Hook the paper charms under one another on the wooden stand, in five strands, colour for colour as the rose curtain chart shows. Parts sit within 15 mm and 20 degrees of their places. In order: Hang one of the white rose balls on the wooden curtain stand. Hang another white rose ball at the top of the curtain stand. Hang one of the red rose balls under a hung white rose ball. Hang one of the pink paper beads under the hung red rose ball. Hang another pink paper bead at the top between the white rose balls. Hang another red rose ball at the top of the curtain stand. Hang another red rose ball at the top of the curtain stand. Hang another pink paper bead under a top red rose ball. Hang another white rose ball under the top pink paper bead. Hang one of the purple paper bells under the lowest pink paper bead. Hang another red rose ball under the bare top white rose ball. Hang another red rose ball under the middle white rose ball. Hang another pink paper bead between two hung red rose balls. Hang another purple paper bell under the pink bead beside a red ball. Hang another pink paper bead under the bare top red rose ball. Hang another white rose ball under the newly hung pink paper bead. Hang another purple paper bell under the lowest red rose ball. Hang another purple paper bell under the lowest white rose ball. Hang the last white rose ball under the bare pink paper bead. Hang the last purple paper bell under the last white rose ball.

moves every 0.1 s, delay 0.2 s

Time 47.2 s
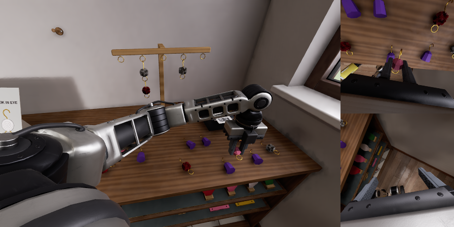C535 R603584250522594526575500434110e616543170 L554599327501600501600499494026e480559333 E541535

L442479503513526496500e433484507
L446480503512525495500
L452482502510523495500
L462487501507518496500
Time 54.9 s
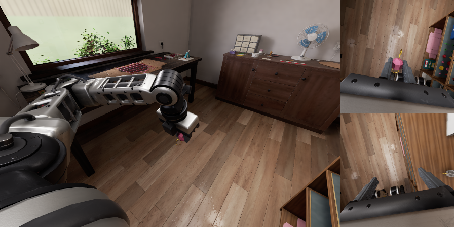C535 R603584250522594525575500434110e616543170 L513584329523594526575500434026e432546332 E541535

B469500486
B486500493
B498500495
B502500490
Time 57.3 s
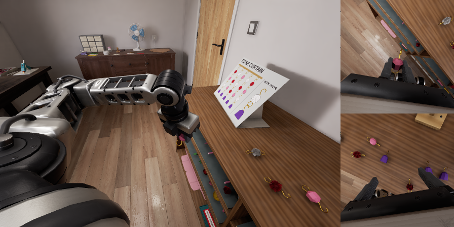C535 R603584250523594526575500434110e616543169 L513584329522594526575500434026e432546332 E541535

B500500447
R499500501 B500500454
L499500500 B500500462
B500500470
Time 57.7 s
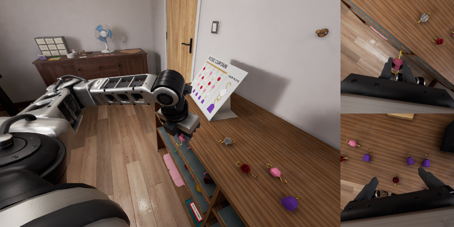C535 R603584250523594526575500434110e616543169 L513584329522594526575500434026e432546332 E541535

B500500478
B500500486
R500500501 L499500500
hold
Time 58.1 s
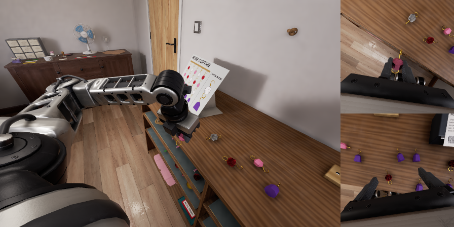C535 R603584250523594526575500434110e616543169 L513584329523594526575500434026e432546332 E541535

hold
hold
hold
E493500
E472500
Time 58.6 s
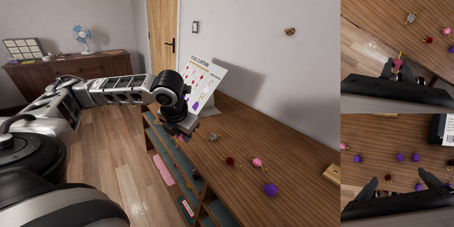C535 R603584250523594526575500434110e616543170 L513584329523594526575500434026e432546332 E541535

E441501
E407501
E381501
E365500
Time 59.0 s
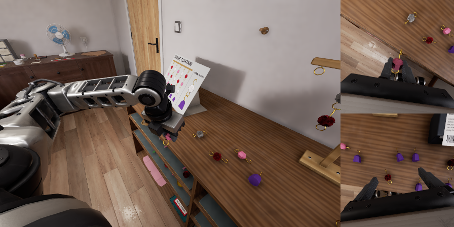C535 R596584271517594530587500451110e626543195 L491584329517594530587500451026e411546315 E529535

E362500
E372501
E394501
E426500
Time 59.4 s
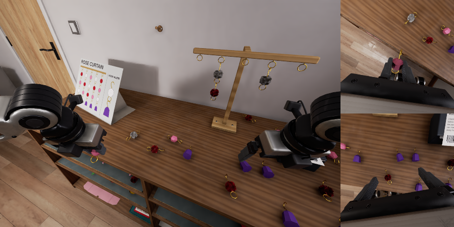C535 R555584316497594534600500508110e622543269 L435584306497594534600500508026e377546249 E495535

hold
hold
hold
hold
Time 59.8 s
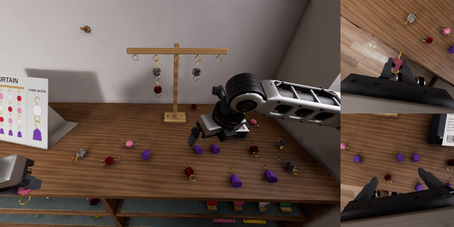C535 R531584326489594532595500532110e607543298 L417584286489594533594500533026e375546217 E481535

hold
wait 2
L507500509503501501500
L516500520507503502500
L526500532511504504500
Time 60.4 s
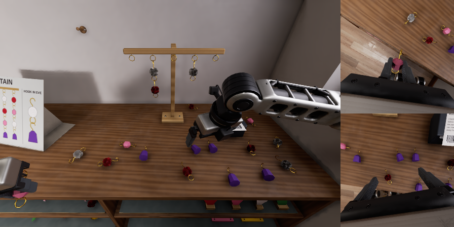C535 R530584326489594532594500533110e607543298 L418584288488593534594500533026e375546218 E481535

L533499541514505505500
L538498547516506505500
L540498549518507504500
L541498549519507503500
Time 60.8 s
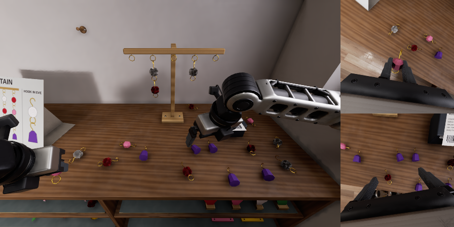C535 R530584326489594532594500533110e607543298 L430584302485586550596501527026e379551231 E481535

L541497549519506503500
L541497549518506503500
L541497549518507503500
L541497548519507503500
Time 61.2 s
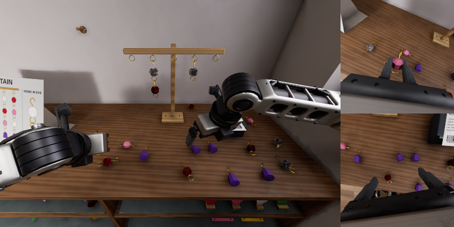C535 R530584326489594532594500533110e607543298 L448583324487568572598500518026e390558250 E481535

L542497548519507502500
L542497548519507501500
L541497547518507501500
L539497543517506501500
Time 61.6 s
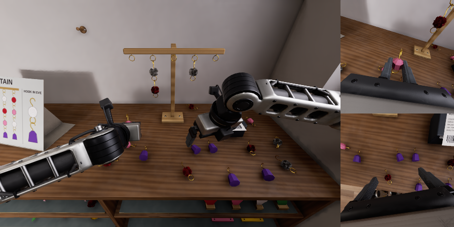C535 R530584326489594532594500533110e607543298 L469581348494542591600500507026e408564266 E481535

L535497538516506500500
L525498528512505500500
L515499518507503500500
L507500509
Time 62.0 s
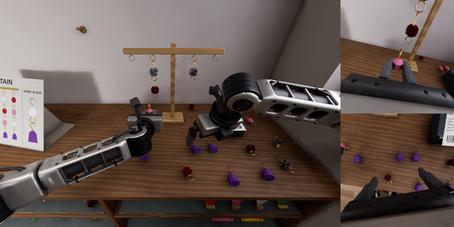C535 R530584326489594532594500533110e607543298 L484580364501520598600500499026e422567272 E481535

L502500503501500500500
hold
hold
hold
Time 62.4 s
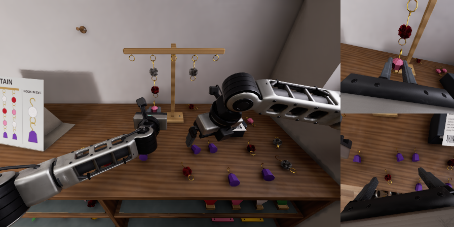C535 R530584326489594532594500533110e607543298 L486580367502517598600500498026e424568273 E481535

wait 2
L501506504
L502511509
L502510514
L502505519
L501501522500500499500
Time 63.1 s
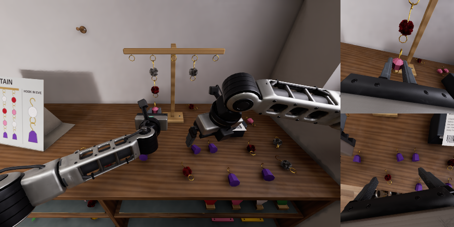C535 R530584326489594532594500533110e607543298 L486583371502518598600500498026e427568273 E481535

L501498522
L500494518
L500490512
L500487505
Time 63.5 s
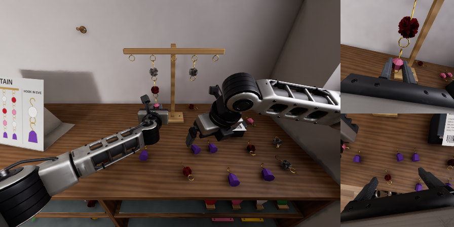C535 R530584326489594532594500533110e607543298 L487583379502517598600499498026e432567276 E481535

L500487500
L499493496
L499499493
L500503492
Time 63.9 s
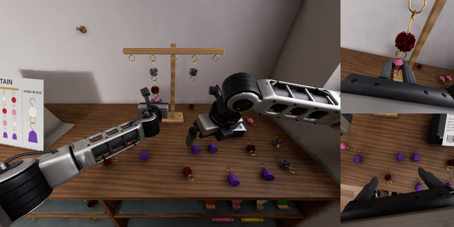C535 R530584326489594532594500533110e607543298 L487578380502518598600499498026e433564277 E481535

L500504492
L500506495
L500507498
L501505499
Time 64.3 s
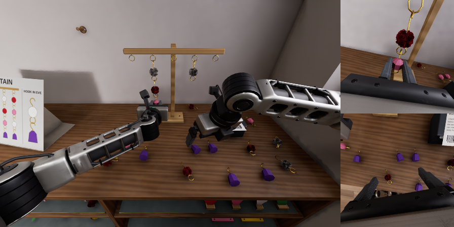C535 R530584326489594532594500533110e607543298 L486579377502517598600499498026e431565276 E481535

hold
hold
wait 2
R500500500500500500460 L500500500500500500530
R500500500500500500460
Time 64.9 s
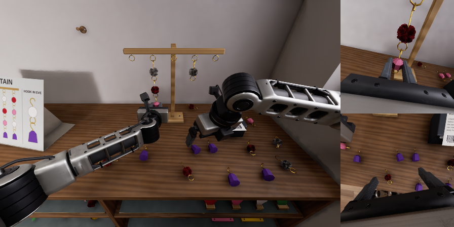C535 R530584326489594532594500533110e607543298 L487581377502518598600499498026e431566276 E481535

R500500500500500500460
R500500500500500500479
hold
hold
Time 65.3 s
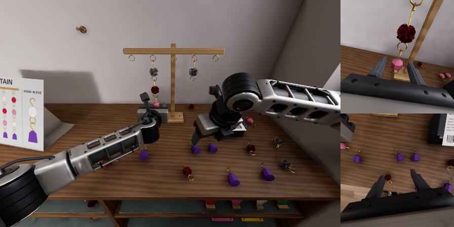C535 R530584326489594532594500533057e607543298 L487581377502518598600499498056e431566276 E481535

L499498493
L499496481
L497495469499500500500
L493495459497499500500
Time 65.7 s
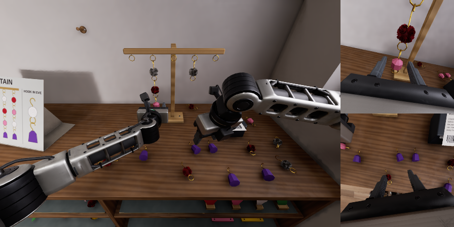C535 R530584326489594532594500533056e607543298 L486580375502518598600499498056e428566275 E481535

L482498454493497500500
L468502454487495500500
R496501501499503500500 L459504455483494500500e461489483
R490503503498509499500 L457504456481494500500
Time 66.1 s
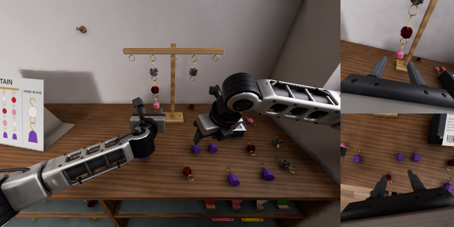C535 R530584326489594532594500533056e607543298 L482578359500523597600499500056e419568270 E481535

R481507507496516499500 L456505456481493499500
R471510510494524499500 L456505455481493498500
R463512512492531499500 L456504454481493498500
R457514513491535500500 L456504454481493498500
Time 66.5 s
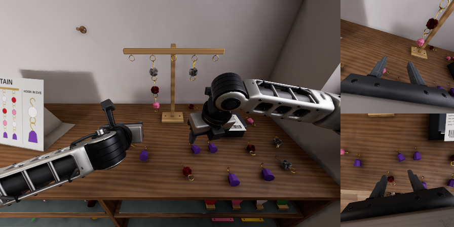C535 R524586328495596529599501515056e594547308 L462581336491551586599500510056e399562259 E481535

R455514513491536502500e445502522 L457504453481493497500
R454514512492536503500e449498516 L457504453481493496500
R454514513493537504500 L457504453481494496500
R453515514493537506500 L458503453481494496500
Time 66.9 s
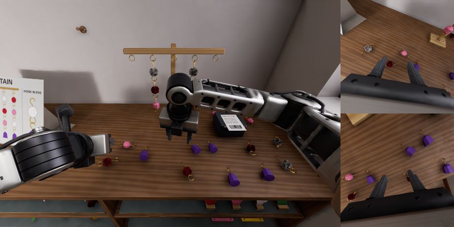C535 R505592334506599515593500462056e569549318 L443582316487573567598500520056e386557244 E481535

R452514514494537508500 L460502454482493495500
R451514514495536508500 L463502457484494495500
R451514515496536509500 L470502465487495496500
R451514516497537510500 L479501476490496497500
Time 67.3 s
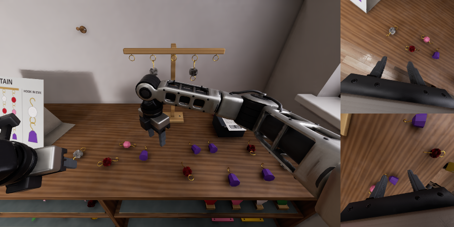C535 R484598340502600501558500418056e549553319 L425583295487589544596500529056e377549224 E481535

R454513517498535510500 L488500487494498498500
R459511515500531509500 L495500495
R468509512501524507500
R478506509501516505500
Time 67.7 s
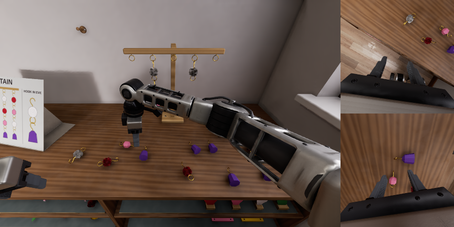C535 R463605346489599498508499400056e532556315 L417584286489594533594500533056e375546216 E481535

R488503507501509503500
hold
hold
hold
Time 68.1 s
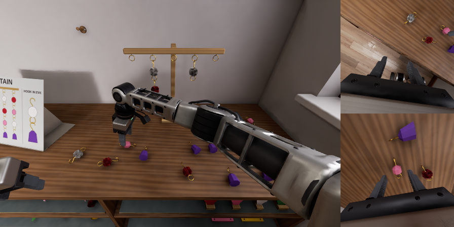C535 R455607349483599502486499401056e527556314 L417584286489594533594500533056e375547216 E481535

R500500500
hold
hold
R499511499
R499522499
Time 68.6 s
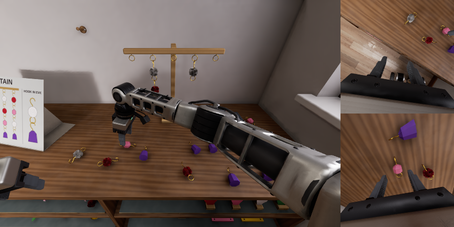C535 R455607349483599502486500401056e527556314 L417584286489594533594500533056e375547216 E481535

R499525499500499500500
R499521499
R499512499
hold
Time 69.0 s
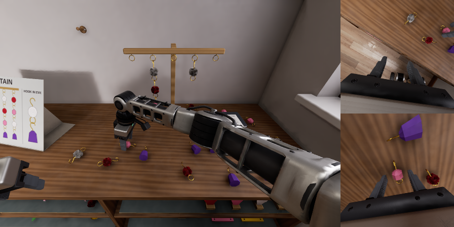C535 R454616349483599502487500401056e526560312 L417584286489594533594500533056e375547216 E481535

hold
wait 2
R500500500500500500466
hold
hold
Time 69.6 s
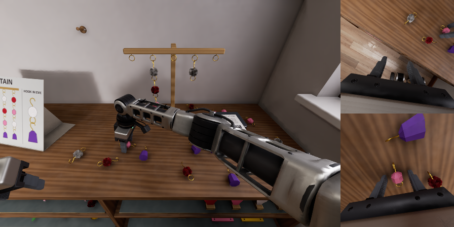C535 R454617349483599502487500401056e526561311 L417584286489594533594500533056e375547216 E481535

hold
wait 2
R500493500
R500480500500499500500
R506468502500495496500
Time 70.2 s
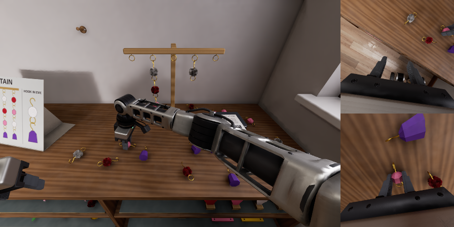C535 R454617349483599502487500401025e526560312 L417584286489594533594500533056e375547216 E481535

R517462503499488488500
R525462505500481481500
R531466507502475477500
R535468509504473474500
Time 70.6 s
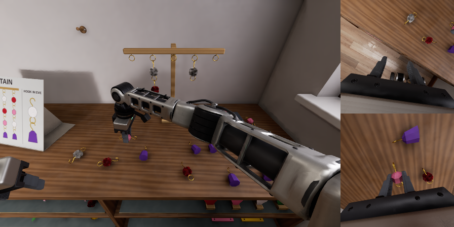C535 R459603350494600500500500400025e523550313 L417584286489594533594500533056e375547216 E481535

R535467511507473474500 L500500500
R534466512510472475500
R534466513512472476500e519474510
R532466514515473478500e526461510
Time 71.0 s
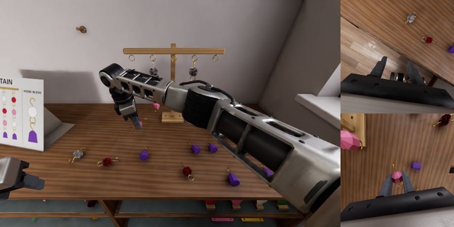C535 R474588354529595514541501409025e523541315 L417584286489594533594500533056e375547216 E481535

R530465514517473480500e529452507
R529466514518473482500e532453503
R528465514520473484500e537462501
R527465514522473486500e542471500
